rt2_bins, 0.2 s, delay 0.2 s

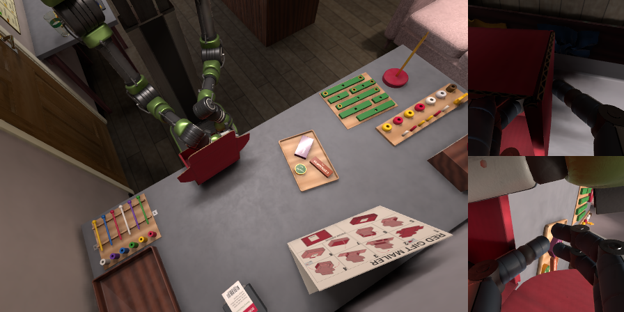R 549 68 880, 5 88 -47, -16 47 87, 2, tips 0 -5 142, 12 14 146, -12 14 147. L 492 37 809, 30 -16 -94, 2 99 -17, 7, tips 0 14 145, 12 -12 145, -12 -9 146. Base. Camera 1036 -99 1813, -41 11 -91, 49 86 -11

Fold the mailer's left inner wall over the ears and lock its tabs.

0 128 128 128 128 128 128 215 128 124 129 128 128 128 128 128 128 128 128 128 128 128 128 255 128 128 128 128 128 128 128 128 129 128 128 128
